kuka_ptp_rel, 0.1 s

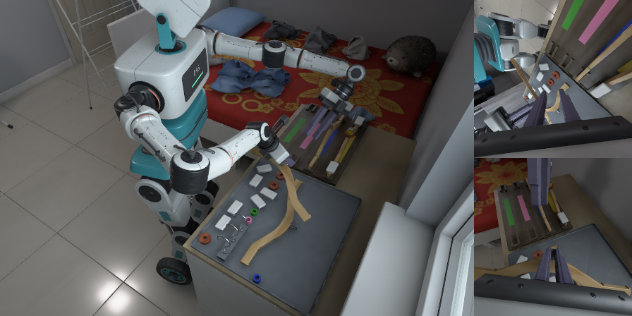R joints 95 40 -108 115 -114 44 -137, 490 -38 940, 37 44 -81, 70 -71 -7, 11. L joints 87 3 -94 12 125 -107 -48, 549 95 975, -42 -43 -80, 73 35 -58, 32. Torso joints 393. Base. Camera 553 -875 1772, -21 68 -70, 96 28 -2

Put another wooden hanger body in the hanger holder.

R: PTP_REL {A1 0.08, A2 -0.19, A3 0.14, A4 1.27, A5 -0.69, A6 -1.45, A7 -2.15}
R: GRIP(0.0)
L: PTP_REL {A1 -0.84, A2 1.71, A3 2.43, A4 3.51, A5 0.49, A6 1.32, A7 5.29}
